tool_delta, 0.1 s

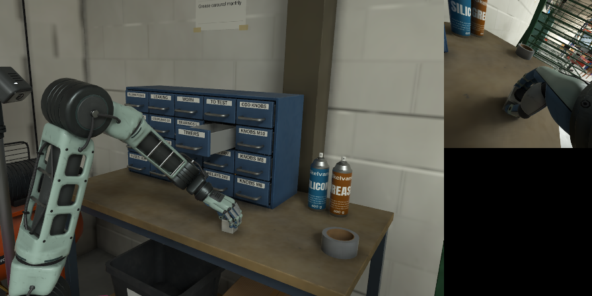R 39 471 1046, 30 93 21, 86 -17 -48, 35, tips 13 15 104, 17 62 106, 3 62 105, -11 62 102, -23 57 92. Camera 1363, 0 22 98, 100 -2 0

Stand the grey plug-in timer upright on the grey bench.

R500500499500500500487t500499501i500500500m500500500l500501500
